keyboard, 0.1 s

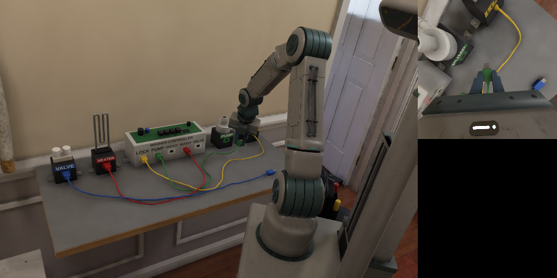R 197 702 1213, -1 97 23, 95 8 -30, 19. Base. Camera 779, 5 50 86, 99 -10 0

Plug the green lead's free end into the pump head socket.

> a3 f3 w3 q4 x19
